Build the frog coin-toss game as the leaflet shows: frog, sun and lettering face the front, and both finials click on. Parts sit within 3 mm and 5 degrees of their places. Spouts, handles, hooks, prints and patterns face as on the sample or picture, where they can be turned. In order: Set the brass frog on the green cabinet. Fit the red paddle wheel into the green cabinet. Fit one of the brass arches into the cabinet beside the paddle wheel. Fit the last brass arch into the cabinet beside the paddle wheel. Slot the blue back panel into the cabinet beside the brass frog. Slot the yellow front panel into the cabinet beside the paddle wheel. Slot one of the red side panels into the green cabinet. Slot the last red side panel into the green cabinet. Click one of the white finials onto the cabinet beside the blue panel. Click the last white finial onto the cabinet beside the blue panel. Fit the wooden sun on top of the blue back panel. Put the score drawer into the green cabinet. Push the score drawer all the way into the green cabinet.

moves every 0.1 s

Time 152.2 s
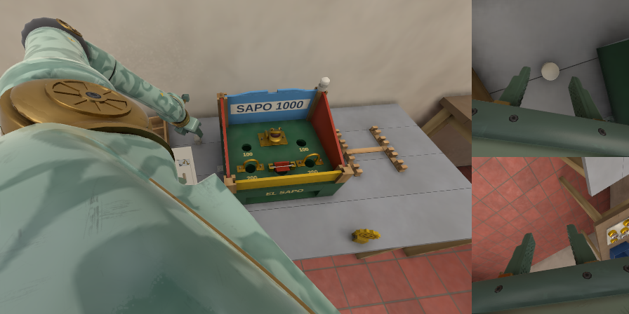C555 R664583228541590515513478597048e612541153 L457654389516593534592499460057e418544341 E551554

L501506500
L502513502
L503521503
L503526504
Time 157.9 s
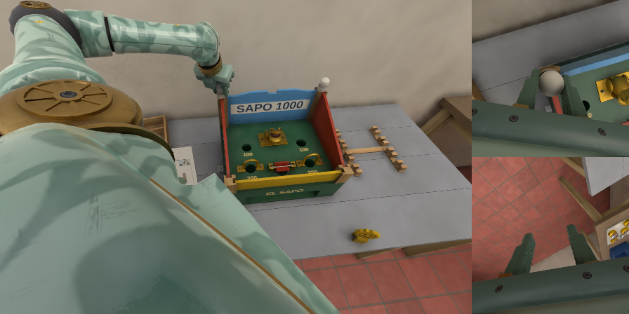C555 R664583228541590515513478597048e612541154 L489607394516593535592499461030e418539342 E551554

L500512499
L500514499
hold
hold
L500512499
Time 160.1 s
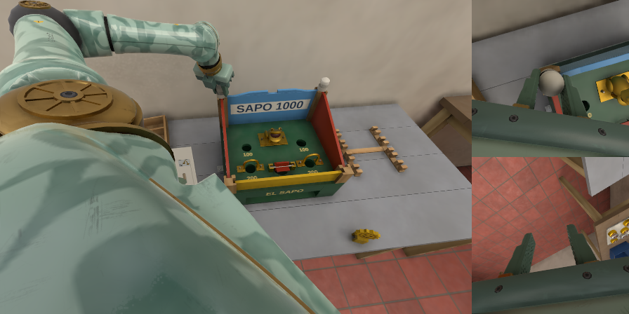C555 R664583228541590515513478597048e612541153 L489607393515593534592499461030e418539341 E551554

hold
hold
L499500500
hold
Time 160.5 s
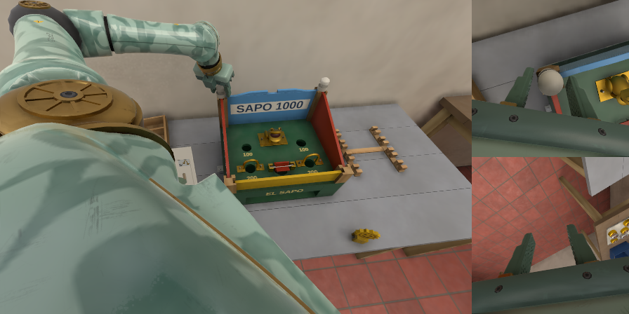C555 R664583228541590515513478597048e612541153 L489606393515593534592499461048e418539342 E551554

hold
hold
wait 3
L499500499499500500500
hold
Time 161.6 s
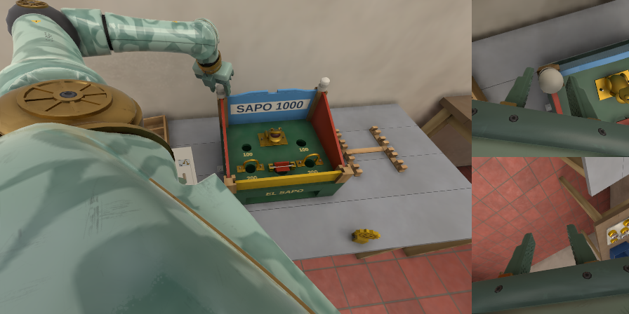C555 R664583228541590515513478597048e612541153 L489604393515593534592499461048e418538341 E551554

L503473490
L509469483500499499500
L522482473498496498500
L534500465496492496500
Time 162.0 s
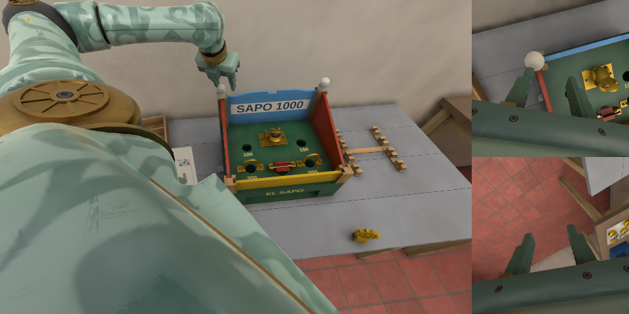C555 R664583228541590515513478597048e613541154 L495595384516593533593496465048e417537341 E551554

L539512463494488494500
L539514463492486493500
L538515464491485492500
L537515464492484492500
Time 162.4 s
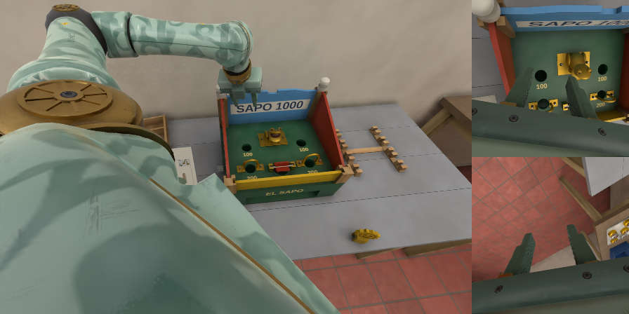C555 R664583228541590515513478597048e612541153 L509600370519594527597486482048e427541347 E551554

L537516465492484493500
L537516465491484493500e532509513
L537516465491484493500e534510511
L536515466491484493500
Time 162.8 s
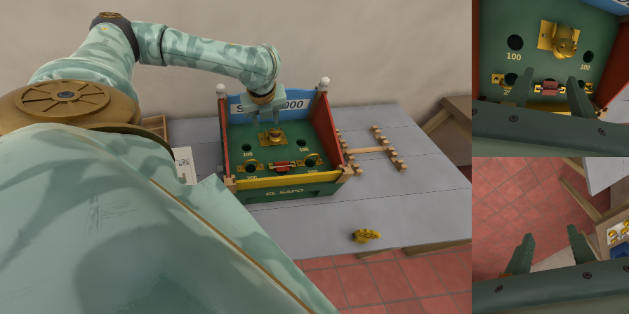C555 R664583228541590515513478597048e612541153 L527608354523595519596475511048e441546353 E551554

L536516466490484494500
L536516466490484494500
L536516466491484494500
L536517466491484495500
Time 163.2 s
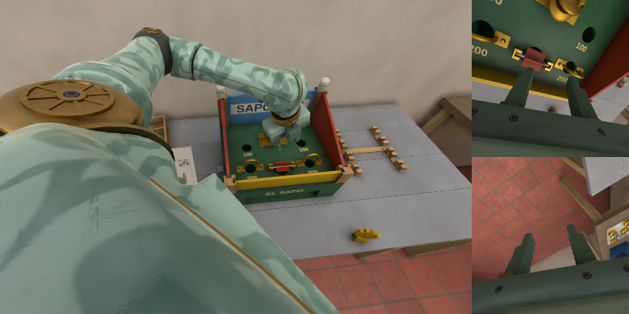C555 R664583228541590515513478597048e612541153 L542615339527596512588471537048e457553355 E551554

L536517466490484495500
L536517466490484495500
L536516466490484495500
L536516466490484496500
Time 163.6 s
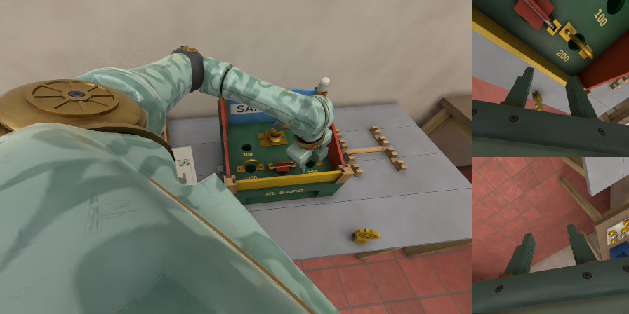C555 R664583228541590515513478597048e612541153 L558623325531595505575473561048e473561352 E551554

L536516466489484496500
L536517466489484496500
L535517467489484497500
L535517467489484497500
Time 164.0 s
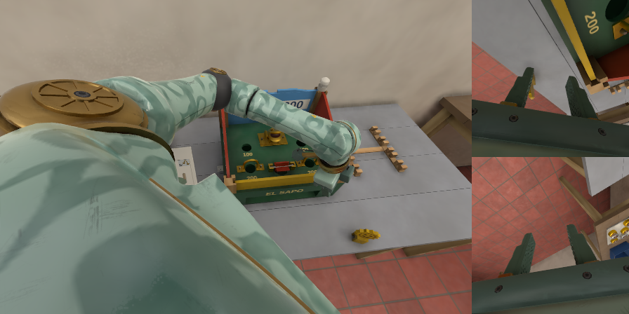C555 R664583228541590515513478597048e612541153 L573630311534594497557482580048e488570346 E551554

L536517467489484497500
L536517466489485498500
L537518466489485498500
L537518466490486498500
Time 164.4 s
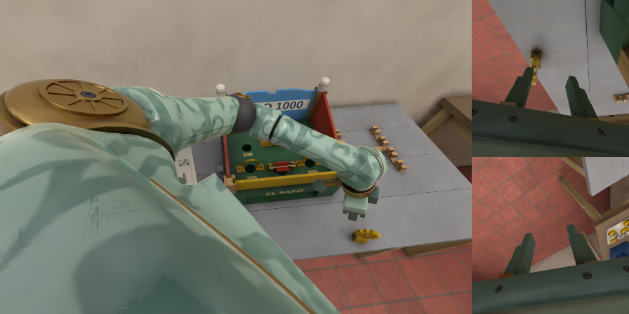C555 R664583228541590515513478597048e612541153 L587637298537592491539493592048e501578334 E551554

L534517469492489499500
L529514473495493499500
L521510481
L513506489500499499500
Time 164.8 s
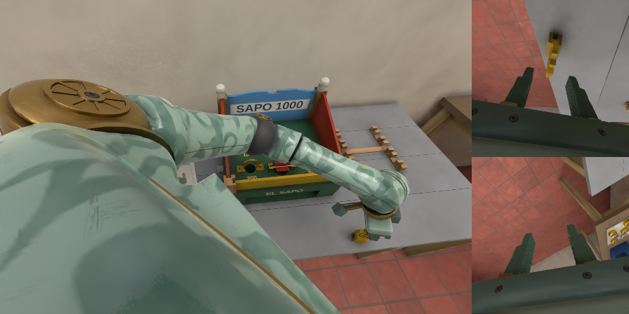C555 R664583228541590515513478597048e612541154 L599643286539591487529501596048e512582322 E551554

hold
L501500500
hold
hold
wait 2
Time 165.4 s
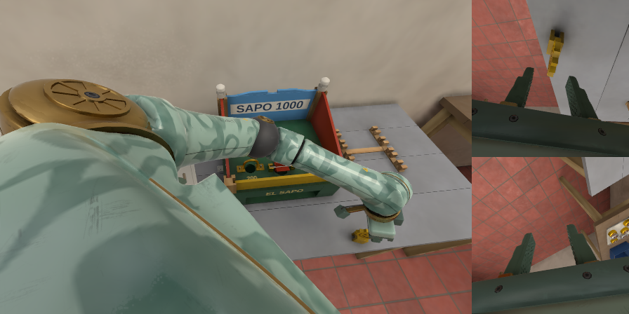C555 R664583228541590515513478597048e612541153 L601644285539591488528501596048e513582320 E551554

hold
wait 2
L501506501499500500490
L503513501
L504522500
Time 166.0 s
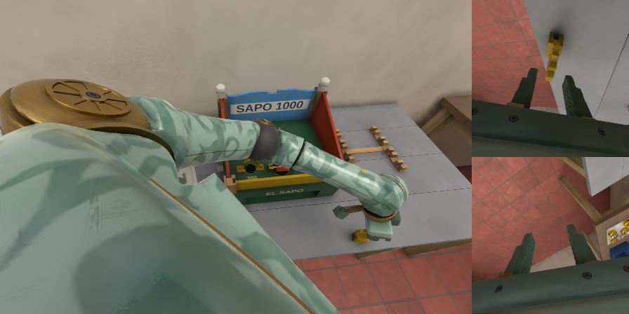C555 R664583228541590515513478597048e612541153 L602647286539591487528502596038e513583319 E551554

L505526499
L505525499
L504519499
L502512499
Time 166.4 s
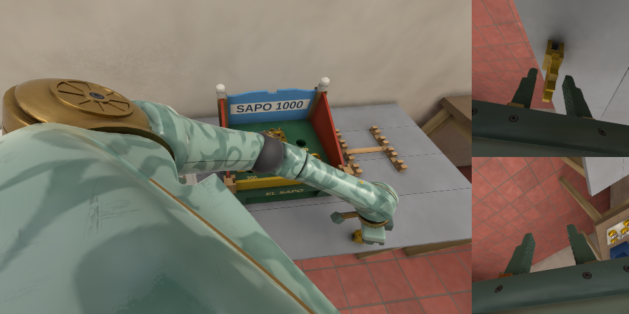C555 R664583228541590515513478597048e612541153 L604656285539591487528502596038e515586312 E551554

L501508499
hold
L500501500
hold
hold
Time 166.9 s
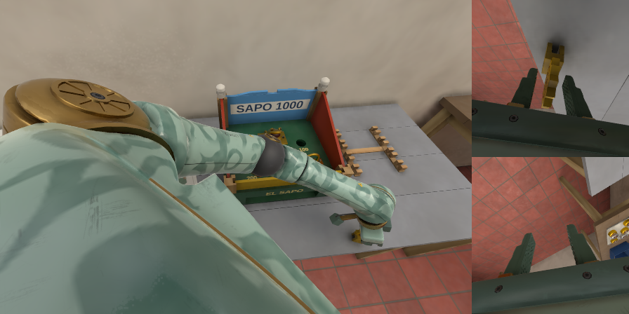C555 R664583228541590515513478597048e612541153 L604659285539591487528502596038e516586311 E551554

L500499500500499500462
hold
hold
hold
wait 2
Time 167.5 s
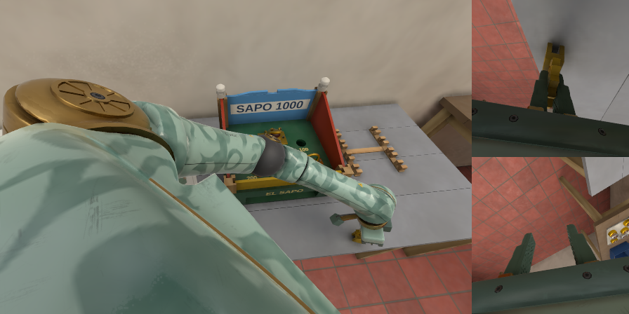C555 R664583228541590515513478597048e612541153 L604659285539591487527502596008e516586311 E551554

L499492500e500495506
L499482500
L500468500
L500456501
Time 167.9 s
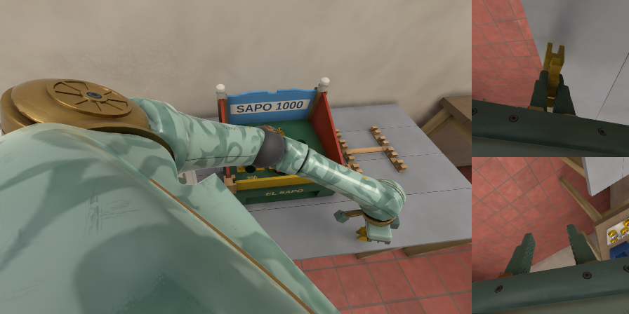C555 R664583228541590515513478597048e612541153 L604652285540591487527501596008e516584315 E551554

L499449502
L497448506500500500500
L490453517500499500500
L483460529500498500500e484480533
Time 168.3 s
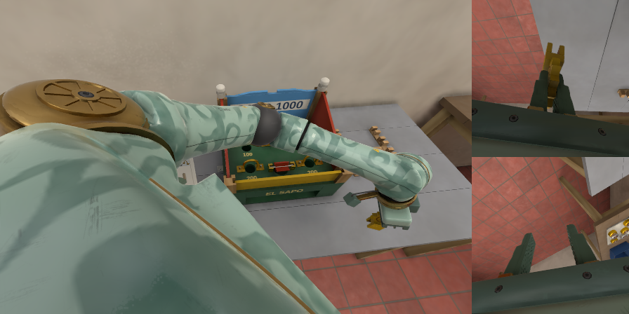C555 R664583228541590515513478597048e612541154 L601629290540591488526501596008e514576325 E551554

L478467538500497500500
L475472541500496501500
L474475542500495501500
L474476543500495501500
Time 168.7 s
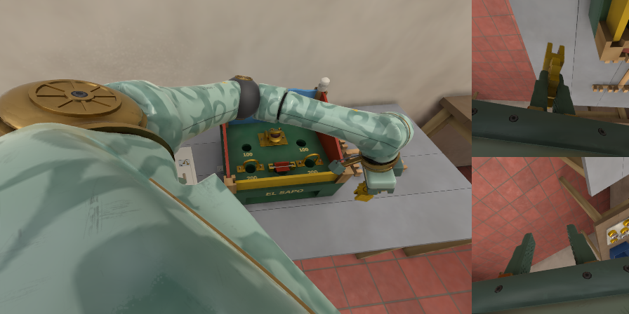C555 R664583228541590515513478597048e612541153 L591617307540591491520501598008e503569338 E551554

L473479544500495501500
L473480545500495500500
L473481546500495500500
L472481545500495501500
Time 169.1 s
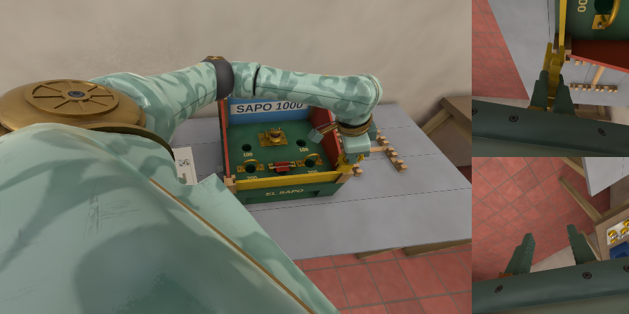C555 R664583228541590515513478597048e612541153 L580609326541591494513501599008e489564348 E551554

L472482545500495501500
L473483545500495500500
L473484545500495500500
L472484545500495500500
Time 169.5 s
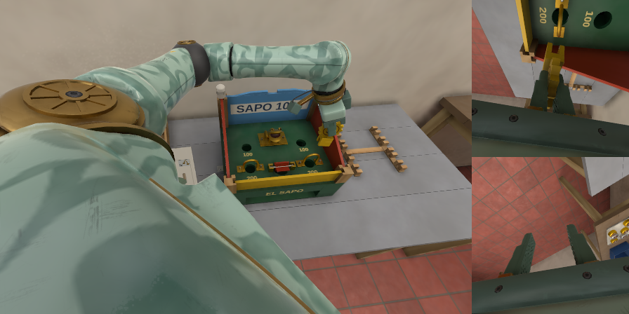C555 R664583228541590515513478597048e612541153 L568602345541591496506501600008e475558353 E551554

L472485546500495501500
L472486546500495501500
L472486545501495500500
L472486545501495500500
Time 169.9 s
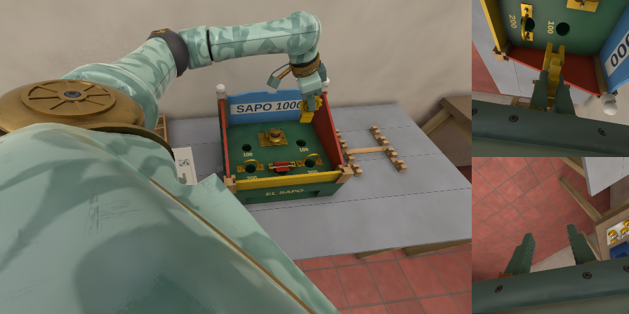C555 R664583228541590515513478597048e612541153 L556596364541591500499501600008e464554355 E551554

L471488546500495500500
L471489546500495500500
L471490546500495500500
L472492545500496500500
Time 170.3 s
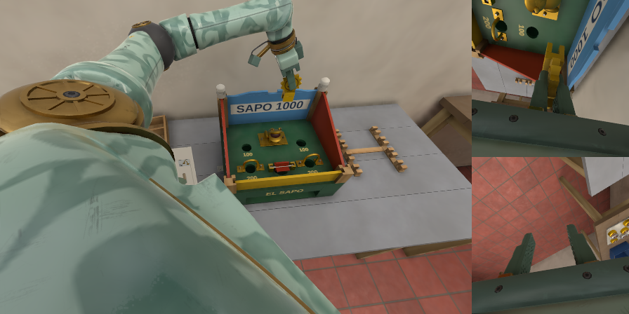C555 R664583228541590515513478597048e612541153 L545591384541591502492502600008e456550355 E551554

L475495541500497500500
L478498535501498500500
L485502524
L491505513
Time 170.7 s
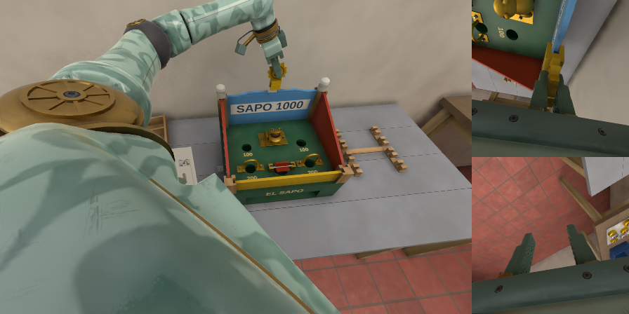C555 R664583228541590515513478597048e612541153 L537591397541591503490501600008e454549355 E551554

L496504505
L499501501500499500500
L500500500
hold
hold
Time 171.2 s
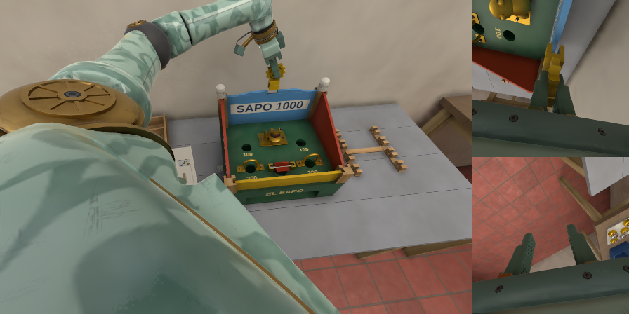C555 R664583228541590515513478597048e612541153 L536592398541591503489501599008e454550355 E551554

L500501499
L500504499501500500500
L500506499
L500508500
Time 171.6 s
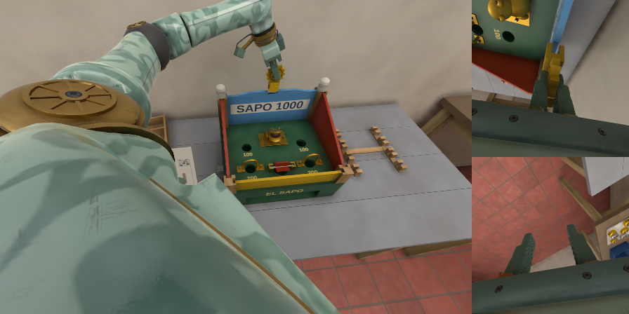C555 R664583228541590515513478597048e612541153 L536594398541591504489500599008e454550355 E551554

L500507500
L500506500
hold
hold
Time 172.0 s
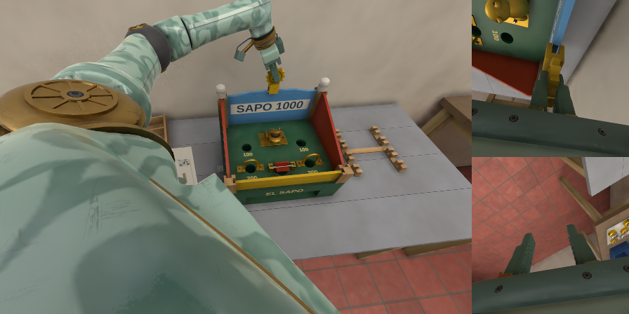C555 R664583228541590515513478597048e612541154 L537596398541591504489500599008e454551355 E551554

hold
L500503500
L499504500
L499506500
L499507500
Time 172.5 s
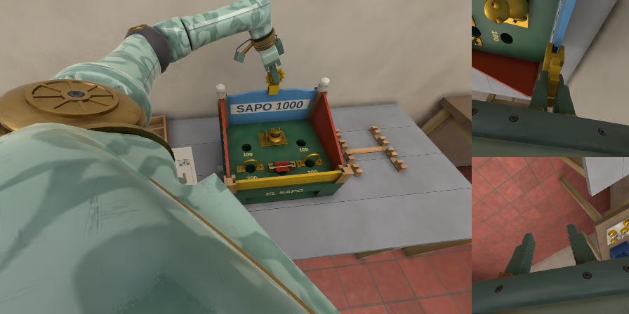C555 R664583228541590515513478597048e612541154 L536597398542591504489500599008e454552355 E551554

L499508500499500501500
L499508500
L499509500
L499509500
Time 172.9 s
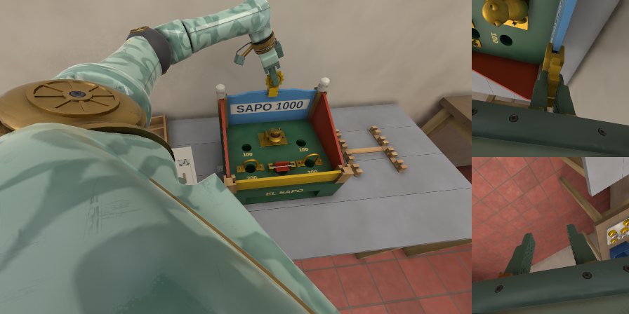C555 R664583228541590515513478597048e612541154 L536599398541591504489501599008e454552355 E551554

L499509500
L499508500
L499508500
L499508500
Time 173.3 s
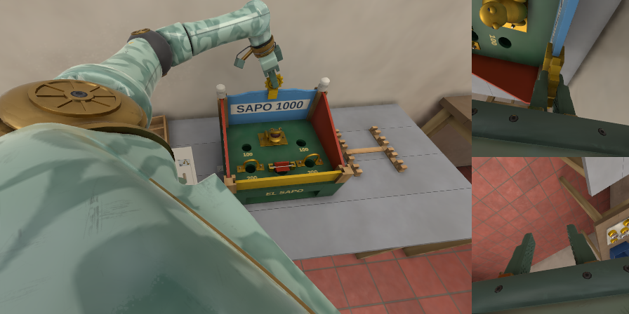C555 R664583228541590515513478597048e612541154 L536602398541591504489501599008e454553355 E551554

L499509500
L499508500
L500507500
hold
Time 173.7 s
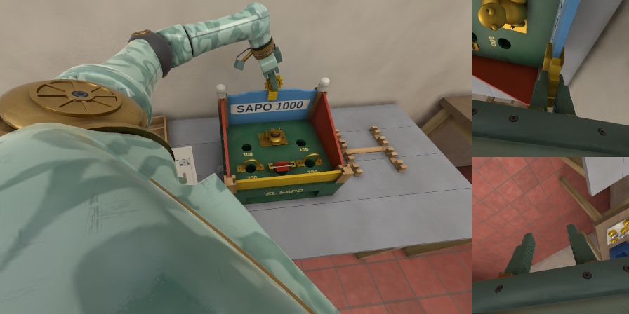C555 R664583228541590515513478597048e612541154 L536603398541591504489501599008e454554355 E551554

hold
L500501501500500500500
hold
hold
hold
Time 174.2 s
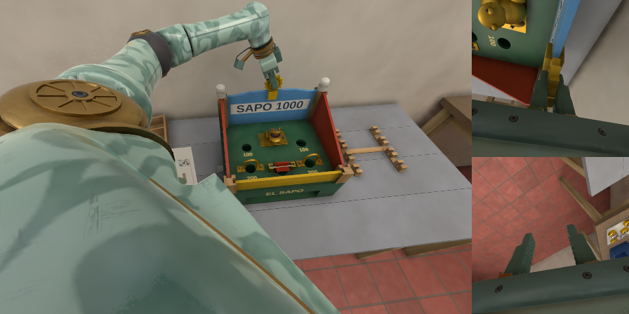C555 R664583228541590515513478597048e612541153 L536603398541591504489501599008e454554354 E551554

hold
L500500500
hold
hold
hold
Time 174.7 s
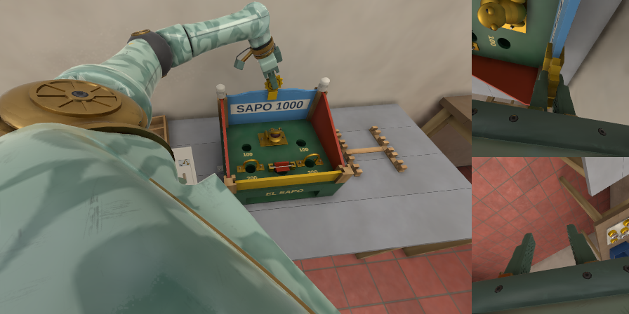C555 R664583228541590515513478597048e612541153 L536603398541591504489501599008e454554354 E551554

L500500500500500500517
hold
hold
hold
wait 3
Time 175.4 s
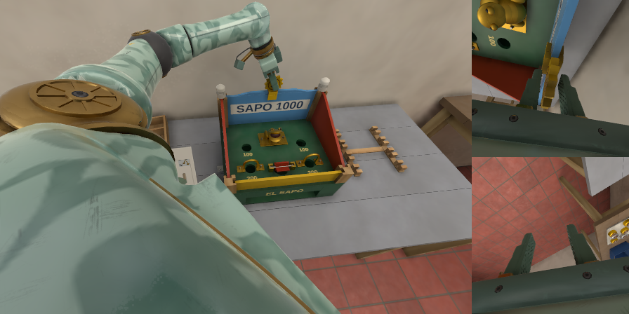C555 R664583228541590515513478597048e612541153 L536603398541591504489501599025e454554354 E551554

L498497499
L497492499
L494479499
L493467498
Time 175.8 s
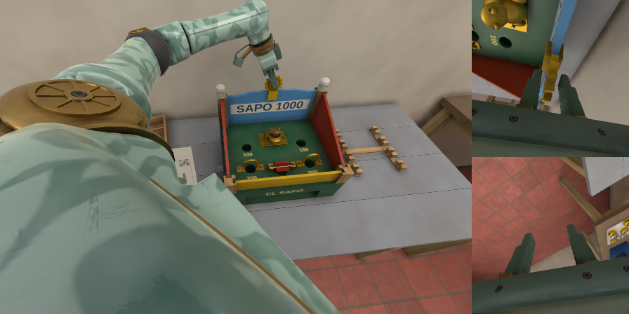C555 R664583228541590515513478597048e612541153 L535599398541591504489501599025e453552354 E551554

L495462499
L498466499
L500476500
L501485500
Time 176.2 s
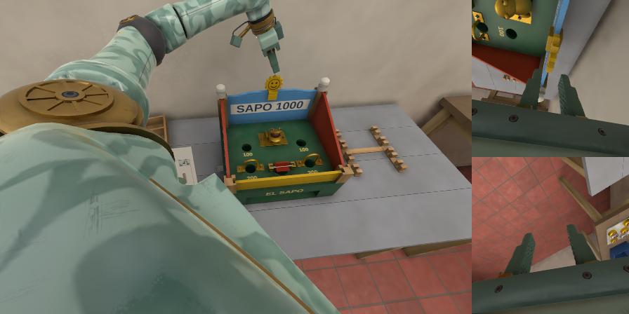C555 R664583228541590515513478597048e612541153 L534586398541591504489500599025e452548355 E551554

L500493500
hold
hold
hold
hold
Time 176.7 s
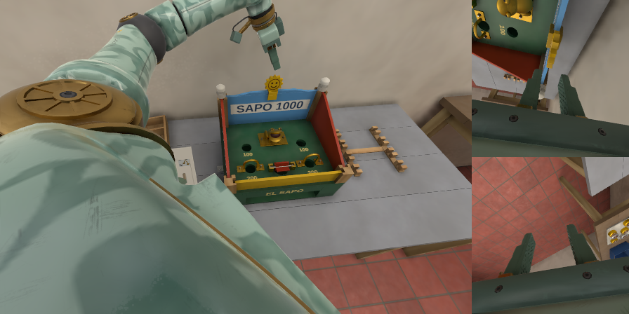C555 R664583228541590515513478597048e612541153 L534583398541591504489501599025e452547355 E551554

B496503504
B489509510
L498499500500500500500 B481516518
B475521524
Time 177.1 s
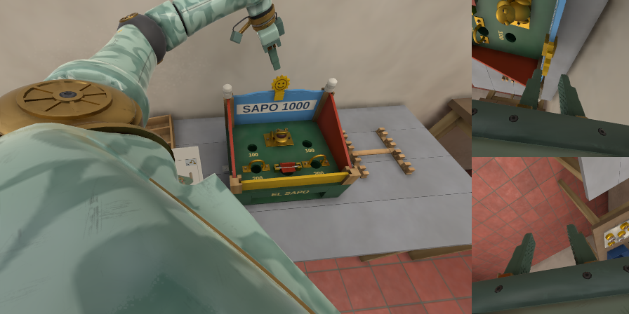C555 R664584228541590515513478597048e611541154 L534583398541591504489500599025e451547355 E551554

B470525528
B467527531
B466528532
B467527531
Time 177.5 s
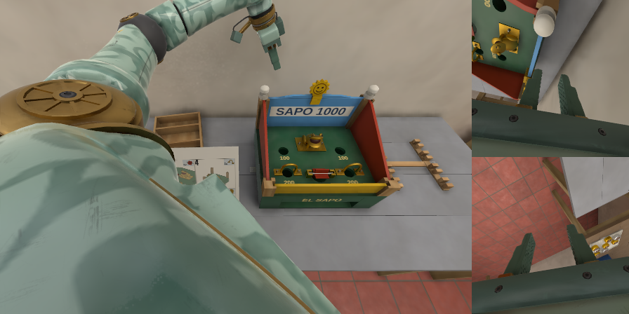C555 R664583228541590515513478597048e611541155 L534583398541591504489501599025e449547355 E551554

B470524527
B475520523
B482515517
B490509510
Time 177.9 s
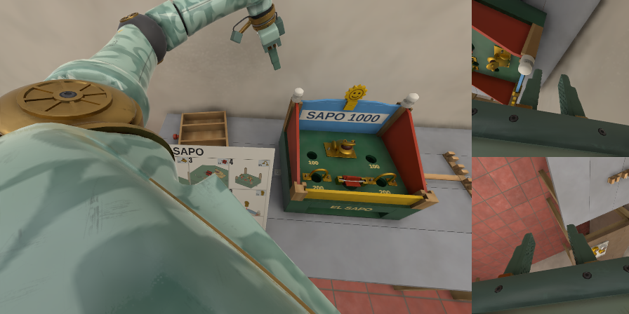C555 R664583228542590515513478597048e613541153 L534583398541591504489501599025e454547355 E551554

hold
hold
hold
hold
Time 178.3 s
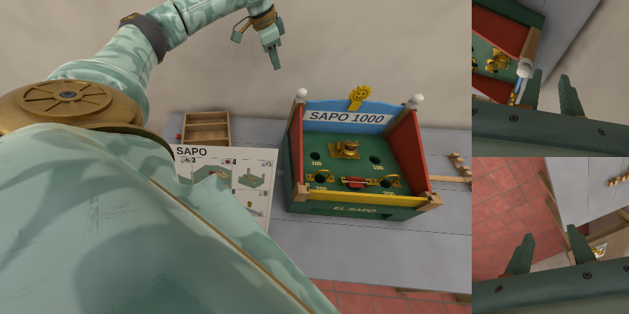C555 R664583228541590515513478597048e612541153 L534583398541591504489501599025e452547355 E551554

hold
hold
hold
hold
